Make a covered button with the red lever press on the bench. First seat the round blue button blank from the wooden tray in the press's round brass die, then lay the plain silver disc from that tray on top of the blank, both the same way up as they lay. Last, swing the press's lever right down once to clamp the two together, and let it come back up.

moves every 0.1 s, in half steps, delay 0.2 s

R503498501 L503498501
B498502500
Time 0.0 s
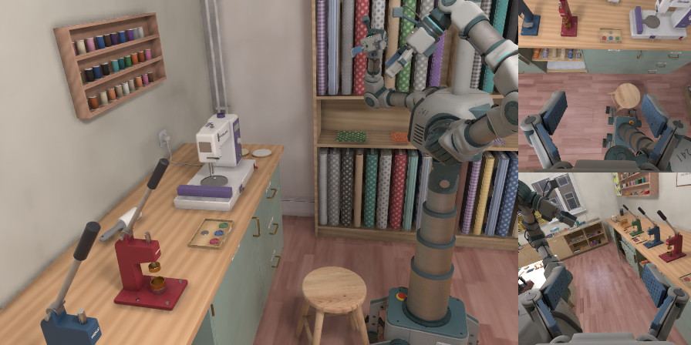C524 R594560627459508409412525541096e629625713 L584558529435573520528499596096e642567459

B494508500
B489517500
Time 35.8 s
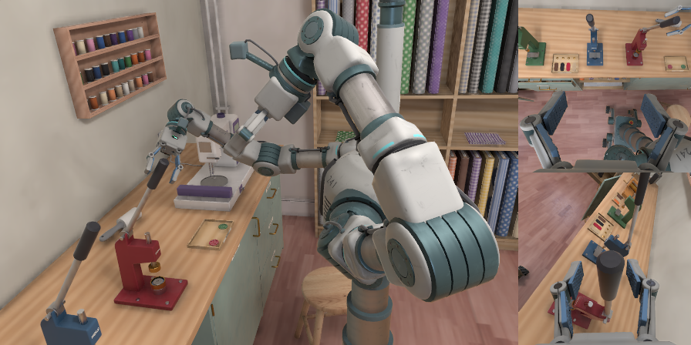C524 R426609498480552417419444484060e500629556 L488557412435573521529499596096e545567342

R510472540
R515462555
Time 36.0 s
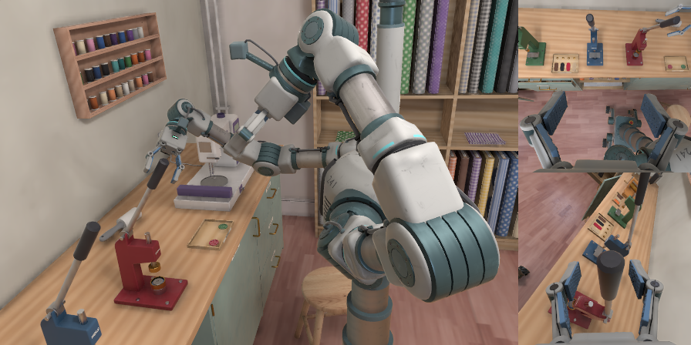C524 R426608499480552417419444484080e500628556 L488558411435573521529498596096e545567342

R516456561
R516456561
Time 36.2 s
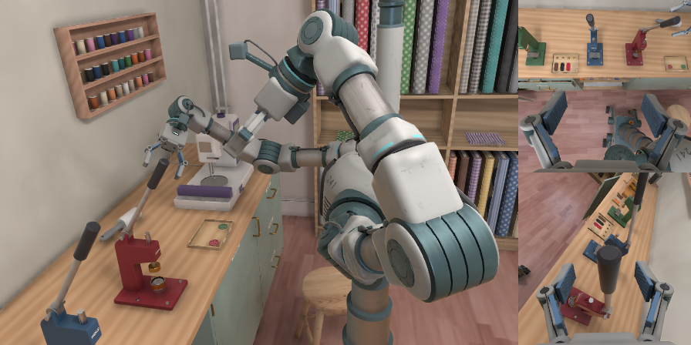C524 R427605503480552417419444484080e501625559 L488558411435573521529498596096e545567342

R513462552
R510470542
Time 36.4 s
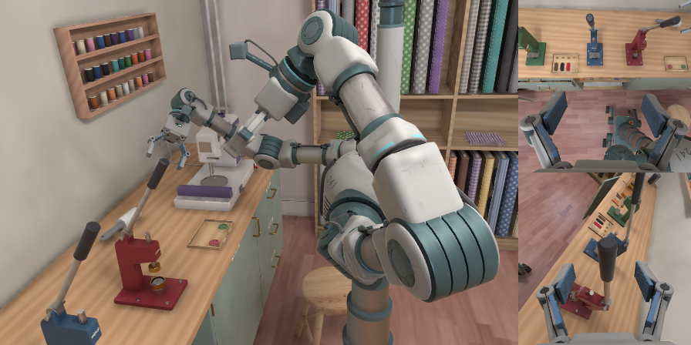C524 R428601510480552417419444484080e502622562 L488558412435573521529499596096e545567342

R508480528
R507486517
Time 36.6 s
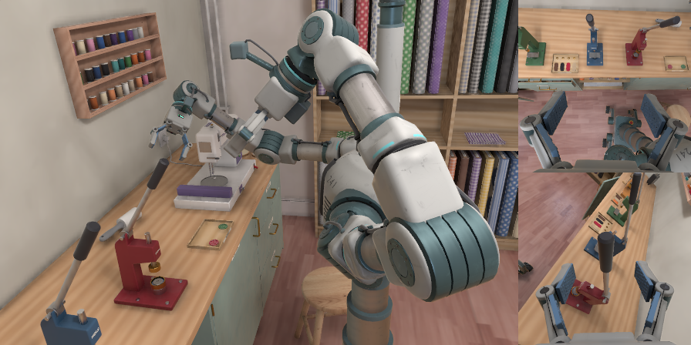C524 R429598514480552417419444484080e502620562 L488558412435573521529499596096e545567342

R506492508
hold
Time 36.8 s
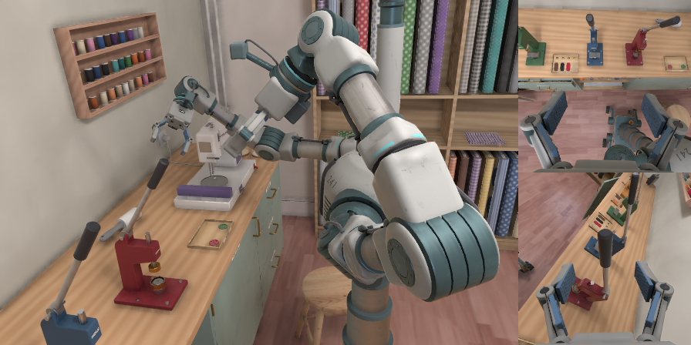C524 R430596518480552417419444484080e503618564 L488558412435573521529499596096e545567342

hold
hold
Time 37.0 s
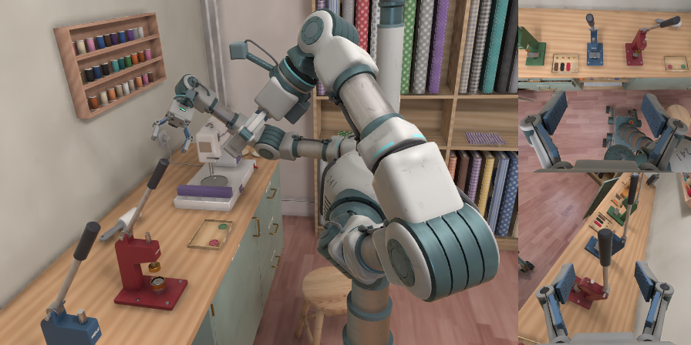C524 R430595518480552417419444484080e503617564 L488558412435573521529499596096e545567342

hold
hold
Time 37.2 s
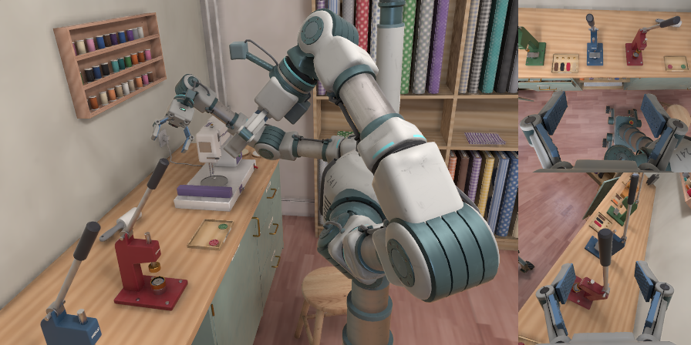C524 R430595518480552417419444484080e503617564 L488558412435573521529499596096e545568342

hold
hold
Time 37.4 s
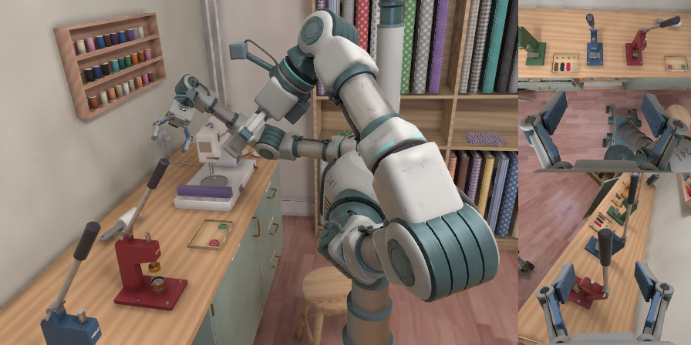C524 R430595518480553417419444484080e503617564 L488558412435573521529499596096e545568342

hold
hold
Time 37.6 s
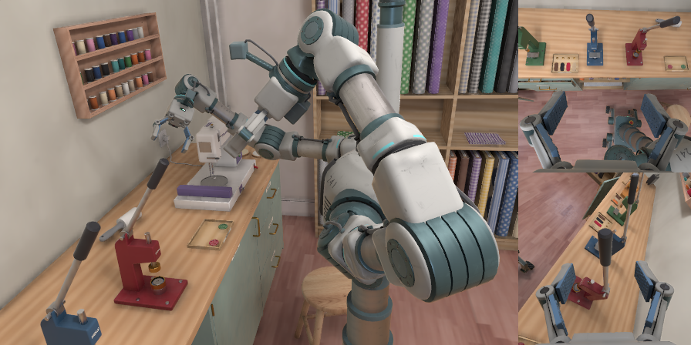C524 R430595518480553417419444484080e503617564 L488558412435573521529499596096e545568342

hold
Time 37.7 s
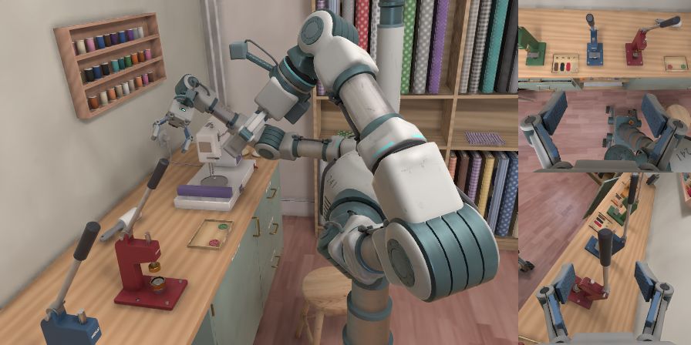C524 R430595518480553417419444484080e503617564 L488558412435573521529499596096e545568342

hold
hold
hold
R504498503
done
